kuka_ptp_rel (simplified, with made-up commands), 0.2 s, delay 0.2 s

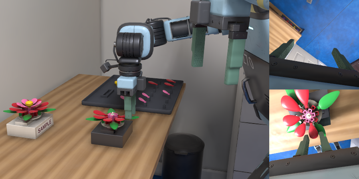R joints 100 19 -84 99 78 -93 -85, 456 -36 93, -2 0 -100, -28 -96 0, 30. L joints 131 77 -72 130 -64 113 -107, 321 345 331, 1 0 -100, -25 97 0, 110. Torso joints 432. Base. Camera 475 902 470, -3 -95 -31, -100 3 2

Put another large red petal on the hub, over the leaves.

R: PTP_REL {A1 0.78, A2 1.45, A3 1.09, A4 1.65, A5 1.15, A6 -1.12, A7 1.60}
L: PTP_REL {A1 0.03, A2 -0.10, A3 0.01, A4 0.02, A5 0.04, A6 0.01, A7 0.14}
